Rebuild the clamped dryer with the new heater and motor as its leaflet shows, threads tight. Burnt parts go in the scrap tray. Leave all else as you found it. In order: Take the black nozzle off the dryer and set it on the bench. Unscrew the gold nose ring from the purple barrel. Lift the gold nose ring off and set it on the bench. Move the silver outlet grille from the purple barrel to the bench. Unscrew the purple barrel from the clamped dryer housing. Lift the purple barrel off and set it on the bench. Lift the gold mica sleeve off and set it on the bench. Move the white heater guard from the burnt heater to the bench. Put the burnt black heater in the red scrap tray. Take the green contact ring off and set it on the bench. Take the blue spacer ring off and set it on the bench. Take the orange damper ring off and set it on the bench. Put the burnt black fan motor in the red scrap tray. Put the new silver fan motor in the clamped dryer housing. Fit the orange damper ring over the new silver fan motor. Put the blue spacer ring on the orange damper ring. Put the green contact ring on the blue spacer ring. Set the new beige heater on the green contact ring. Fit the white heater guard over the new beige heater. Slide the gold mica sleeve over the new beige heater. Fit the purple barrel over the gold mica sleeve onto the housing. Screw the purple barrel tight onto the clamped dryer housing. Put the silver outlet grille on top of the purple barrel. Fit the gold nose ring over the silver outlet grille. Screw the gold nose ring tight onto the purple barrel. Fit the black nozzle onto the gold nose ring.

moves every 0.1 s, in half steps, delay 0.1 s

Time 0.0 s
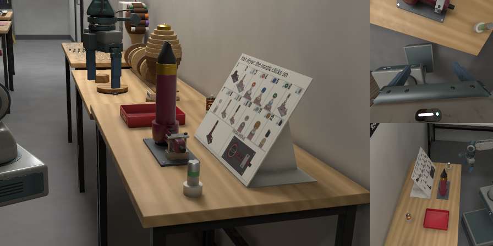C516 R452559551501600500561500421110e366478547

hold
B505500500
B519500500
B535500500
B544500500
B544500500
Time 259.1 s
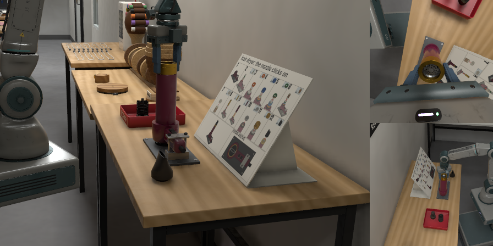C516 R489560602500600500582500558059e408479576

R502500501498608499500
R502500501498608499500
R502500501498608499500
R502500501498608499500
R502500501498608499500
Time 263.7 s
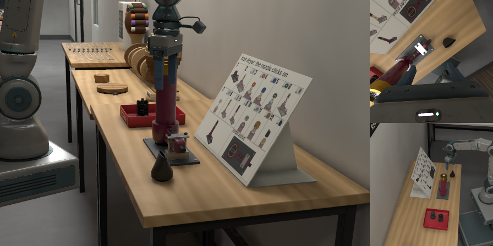C516 R490564560500600500470500405080e407479571

R500560441500464500500
R501562444500464500500
R502564446500464500500
R500568453498464499500
R499570459501466498500
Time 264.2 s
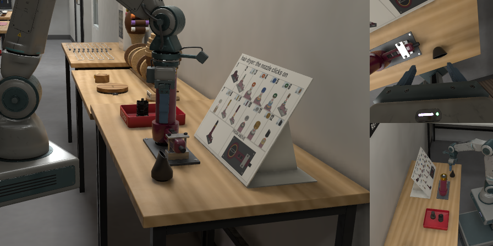C516 R490580544499600500504500400080e417481570

R500564470501470498500
R501550482500476500500
R499530493498486499500
R501512498498494499500
hold
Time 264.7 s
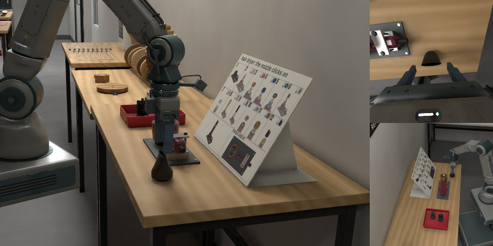C516 R490595537500600500528500404080e427484568

hold
hold
hold
R500518500
R499540502
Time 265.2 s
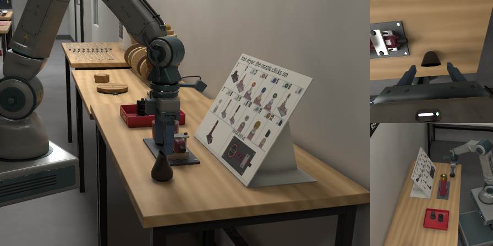C516 R491596537500600500528500404080e427484568

R499556502
R500560500
R500554500
R497542501
R497526501
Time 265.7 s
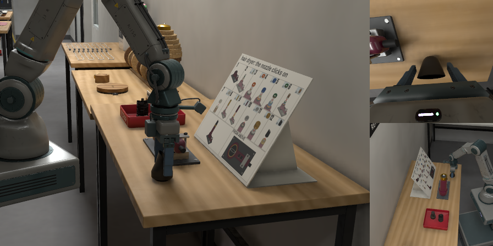C516 R490610537500600500528500404080e436488568

R500512500
hold
hold
R500500500500500500460
R500500500500500500460
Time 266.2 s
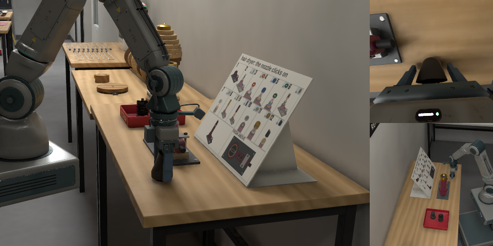C516 R490613537500600500528500404080e438490567

R500500500500500500460
R500500500500500500490
R500500500500500500490
R500500500500500500490
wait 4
R500468500
R500436500
R501410503
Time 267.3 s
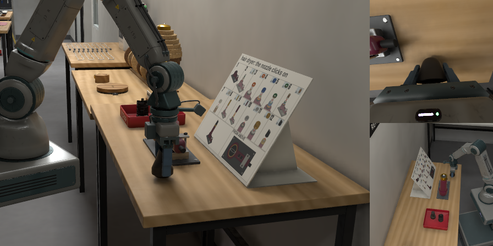C516 R490608537500600500528500404059e437489567

R501398507
R500392516
R499394527
R500400538
R500406550
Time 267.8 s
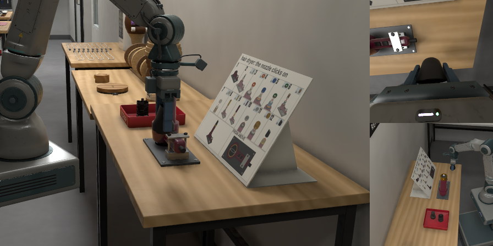C516 R490578543500600500528500404059e416480570

R500412564
R500418572
R499426579
R500434584
R499442590
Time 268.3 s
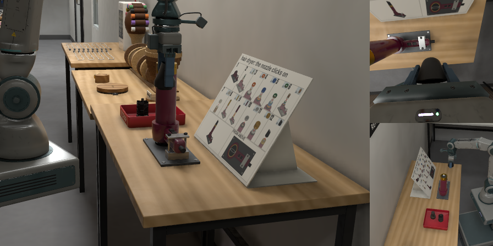C516 R490556563500600500529500404059e404478570

R499448595
R499456599
R500464602
R502474603
R500486598
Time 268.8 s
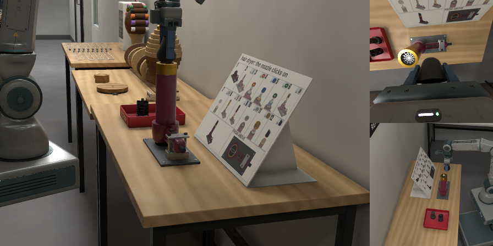C516 R489545590500600500529500404059e403478573

R500502577
R499514549
R499512522
hold
R500500500
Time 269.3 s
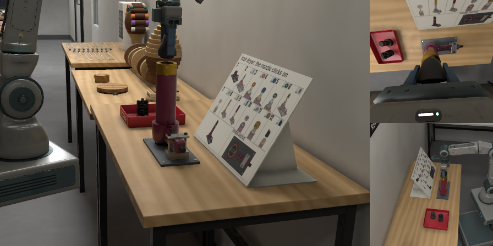C516 R489547602500600500529500404059e406479576

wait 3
R500500500
hold
hold
R498512499
R498522499
R500522500
R500516500
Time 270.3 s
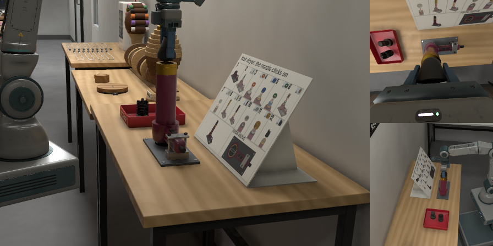C516 R489549602500600500529500404059e406479576

hold
hold
R500500500
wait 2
R500504500
R500508500
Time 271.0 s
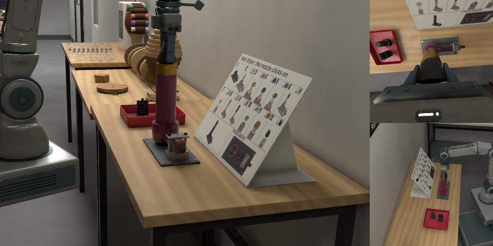C516 R489551602500600500529500404059e406479576

R500512500
R500516500
R500520500
R500524500
R500526500
hold
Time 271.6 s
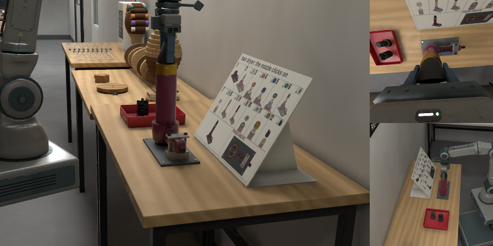C516 R489552602501600501529500404059e406479576

hold
R500518500
R500512500
R500504500
R500500500
R500498500
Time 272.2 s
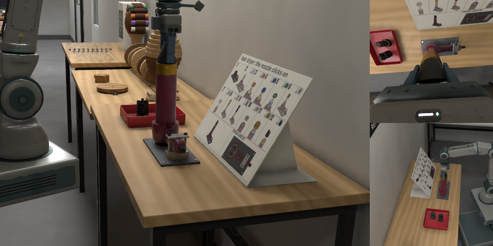C516 R489552602500600500529500404059e406479576

hold
hold
R500498500500500500521
hold
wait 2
R500488500
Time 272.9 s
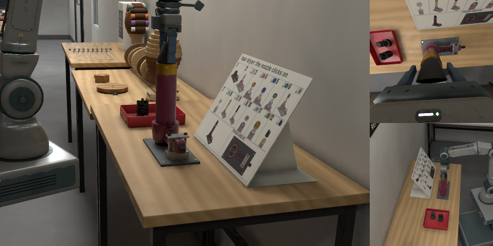C516 R489552602500600500529500404080e406479576

R500466500
R498444499
R498432499
R490428497
R477432492
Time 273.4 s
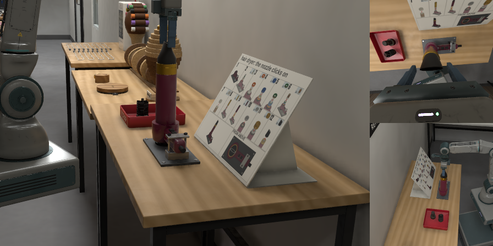C516 R489539602500600500529500404080e405478575

R465434488500500500531
R461434488
R463440489
R467448489
R477464492
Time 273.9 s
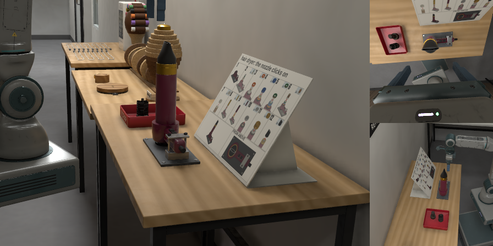C516 R479521599500600500529500404110e398478572

hold
R498498499
hold
hold
hold
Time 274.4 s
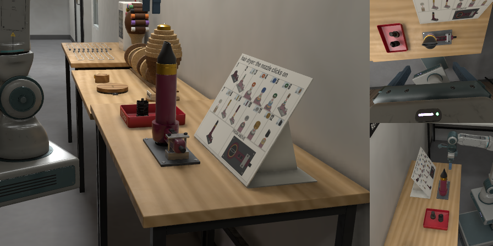C516 R477518598500600500529500404110e395477571

hold
hold
hold
hold
hold
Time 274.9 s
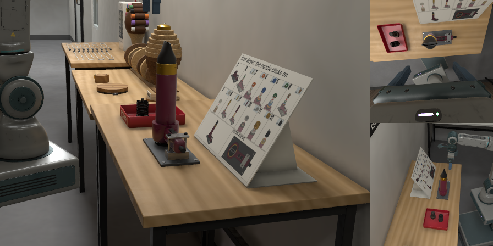C516 R477518598500600500529500404110e395477571

done
